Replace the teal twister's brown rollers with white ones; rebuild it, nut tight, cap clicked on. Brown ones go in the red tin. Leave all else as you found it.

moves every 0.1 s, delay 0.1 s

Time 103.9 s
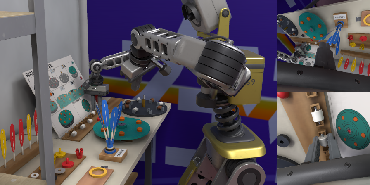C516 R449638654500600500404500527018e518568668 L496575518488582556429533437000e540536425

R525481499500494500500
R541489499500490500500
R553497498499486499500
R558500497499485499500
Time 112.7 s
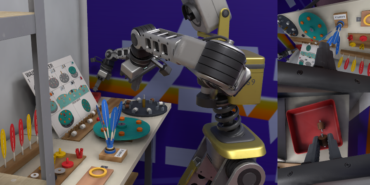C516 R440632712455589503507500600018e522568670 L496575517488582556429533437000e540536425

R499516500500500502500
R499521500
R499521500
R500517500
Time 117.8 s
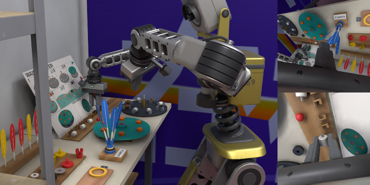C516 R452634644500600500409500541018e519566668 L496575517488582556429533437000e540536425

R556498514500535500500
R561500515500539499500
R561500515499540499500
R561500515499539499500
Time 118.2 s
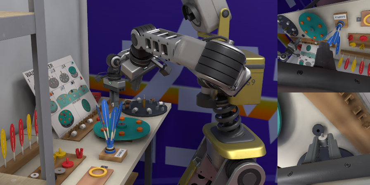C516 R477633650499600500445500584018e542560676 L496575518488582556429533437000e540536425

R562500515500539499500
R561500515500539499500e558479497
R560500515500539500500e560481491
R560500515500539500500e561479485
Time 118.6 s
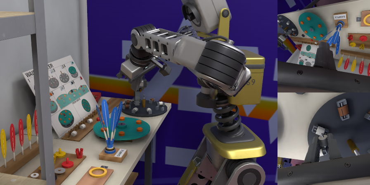C516 R504633656500600500501500600018e568550675 L496575518488582556429533437000e540536425

R558500515500537499500e555481480
R547500512500530499500
R533500508500522500500
R518500505500512500500
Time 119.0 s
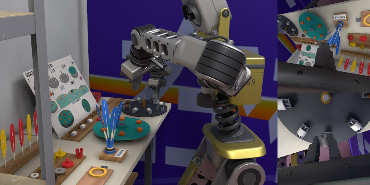C516 R525633661500600500546500589018e588543666 L496575517488582556429533437000e540536425

R506500502
hold
hold
R499510500
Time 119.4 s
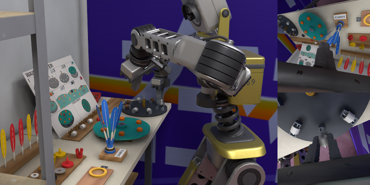C516 R526633662500600500549500587018e589542666 L496575517488582556429533437000e540536425

R499520500
R500521501
R500515500
R500507500
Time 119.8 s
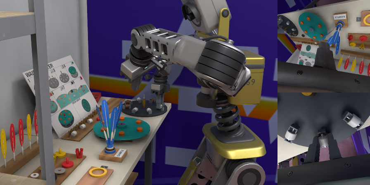C516 R526641662500600500549500587018e585544668 L496575517488582556429533437000e540536425

R500502500500500500510
hold
hold
hold
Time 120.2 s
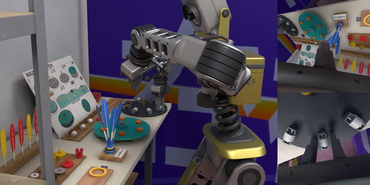C516 R526642662500600500548500587028e584544668 L496575517488582556429533437000e540536425

hold
hold
hold
hold
R500490500
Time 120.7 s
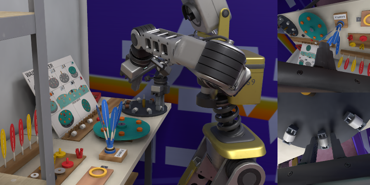C516 R526642662500600500548500587028e584544668 L496575517488582556429533437000e540536425

R499478501e512496493
R493470504e510497494
R484467508e501499499
R470470516e486505508
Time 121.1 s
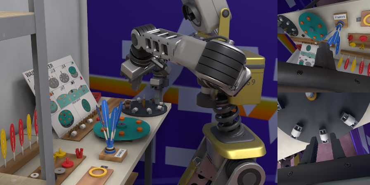C516 R523630664500600500549500587028e588543666 L496575517488582556429533437000e540536425

R458476523500500500503e472510515
R452487527e461513518
R450498527e457514517
R451510526e454515514
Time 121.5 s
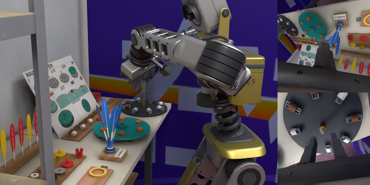C516 R503623675500600500549500587031e572548674 L496575517488582556429533437000e540536425

R456519524500500500503e453518511
R466520519
R477517514
R489510507
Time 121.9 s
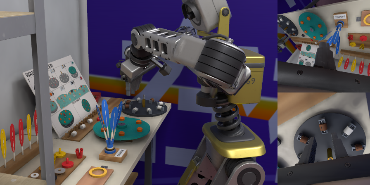C516 R488631683500600499549501587034e556554677 L496575518488582556429533437000e540535425

R497503502501500500500
hold
hold
R501512501501500500496
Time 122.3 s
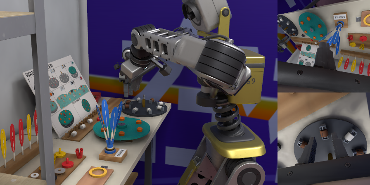C516 R487631683500600500549500587034e555554677 L496575517488582556429533437000e540535425

R501523500
R501524500500499500500
R500519500
R500510500
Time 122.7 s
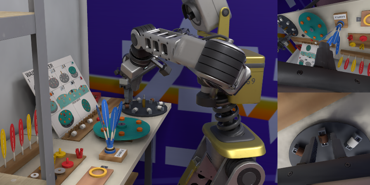C516 R487641683501600500548500588030e552555677 L496575517488582556429533437000e540535425

R500503500
hold
R500500500500500500470
hold
hold
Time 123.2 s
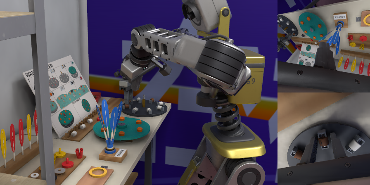C516 R487642683500600500548500588019e552555677 L496575517488582556429533437000e540535425

hold
hold
hold
R500489500
R499478500
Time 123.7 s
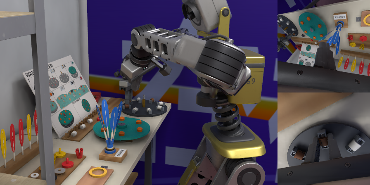C516 R487640683500600500548500588018e552555677 L496575518488582556429533437000e540535425

R491475503500498502500
R480478506500495503500
R464488512500491504500
R451498517501488506500
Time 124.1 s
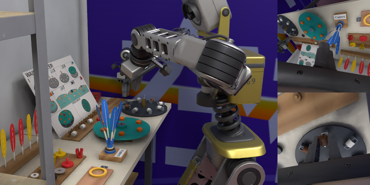C516 R478631686496600500541501591018e549556677 L496575517488582556429533437000e540535425

R444502519502486508500
R441502520503485509500
R441502521503484509500
R443503520503485508500
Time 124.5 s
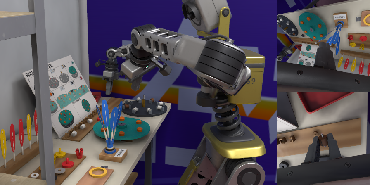C516 R454632695485599500519503598018e529563673 L496575517488582556429533437000e540535425

R454502516503489507500
R467502511503492505500
R483500507
R494500503
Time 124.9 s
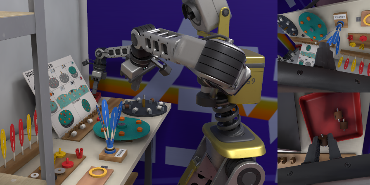C516 R439632700478598501507501600018e514567665 L496575517488582556429533437000e540535425

R499500501501500500500
hold
R500502500
R502508499
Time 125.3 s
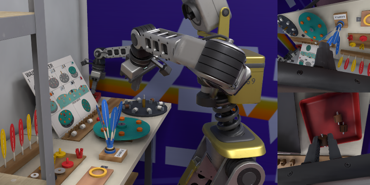C516 R439633700478598502507500600018e513568665 L496575517488582556429533437000e540535425

R503516498500500499500
R502520499
R501521499500500499500
R501516500
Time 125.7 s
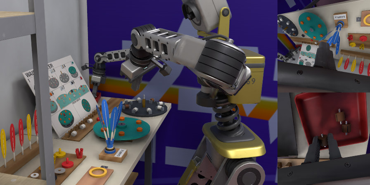C516 R440641700479598502507500600018e512571664 L496575517488582556429533437000e540535425

R500511500
R500505500
R500502500500500500510
R500500500500500500509
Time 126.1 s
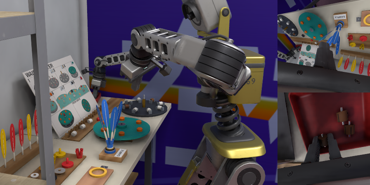C516 R440644700479598502507500600027e511572662 L496575517488582556429533437000e540535425

hold
hold
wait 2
R500489500
R500478500
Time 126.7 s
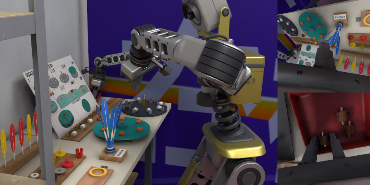C516 R440643700479598502507500600027e511572663 L496575517488582556429533437000e540535425

R503470498
R507468493499501499500
R516474483499504498500
R524483472499506497500
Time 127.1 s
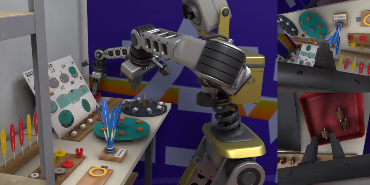C516 R442630697480598501508500600027e520565669 L496575517488582556429533437000e540535425

R525488464498507497503
R518492453498509496500
R511496444498510496500
R502501441498509496500
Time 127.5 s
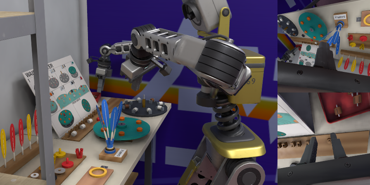C516 R451625680485599502520501598030e531562674 L496575518488582556429533437000e540535425

R496505441498509495500
R492508440498509495500
R490509441498509496503
R490508441498509496500
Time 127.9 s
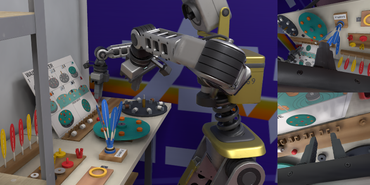C516 R449628654491600501534502594031e521565670 L496575517488582556429533437000e540535425

R492507441499509496500
R495505442499509496500
R497504446499509496500
R499502457499507497500
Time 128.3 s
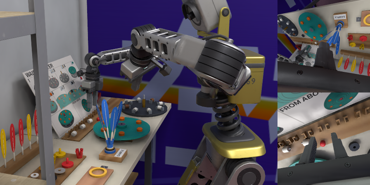C516 R446630628498600500546501589033e509569661 L496575517488582556429533437000e540535425

R500501471500505498500
R500500487
R500500497
hold
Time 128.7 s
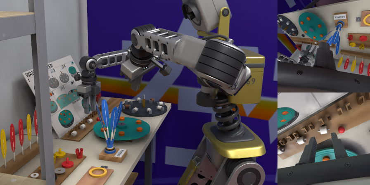C516 R445631618500600501552499586033e505570658 L496575518488582556429533437000e540535425

hold
R500511500500501500492
R500522500500502500500
R500524500500502500500
R500519500
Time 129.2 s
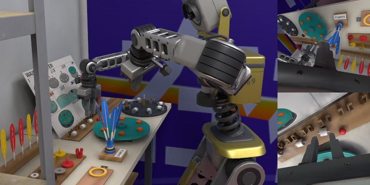C516 R445637618500600500553499585025e505573657 L496575517488582556429533437000e540535425

R500511501
R500504501
hold
R500500500500500500475
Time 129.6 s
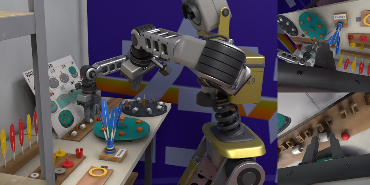C516 R445641618500600500554500584025e505574657 L496575517488582556429533437000e540535425

hold
hold
hold
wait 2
R500489500
